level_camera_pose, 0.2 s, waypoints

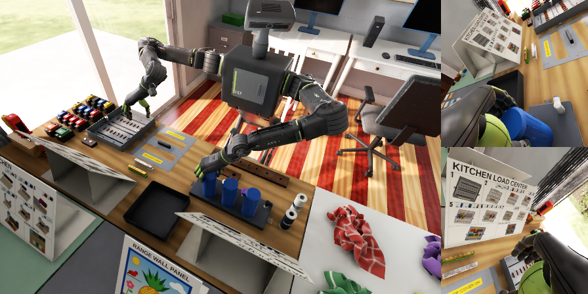R -328 621 764, 0 100 1, -98 0 -22, 58, tips 15 11 124, 21 83 125, 4 84 125, -12 84 122, -27 86 109. L -7 730 541, 0 100 0, 100 0 -2, 51, tips 17 -15 124, 21 -80 125, 4 -81 125, -13 -73 122, -27 -76 109. Base. Camera 891, 4 72 69, 100 -5 0
R418655441500600501402500478058t500500500i500500500m500500500r500500500l500500500 L498682385500600500600500498051t500500500i500500500m500500500r500500500l500500500 B500500500

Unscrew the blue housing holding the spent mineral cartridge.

Ri500501501 L498682385500600500598500517036t502462488i499523495m500513497r501502499
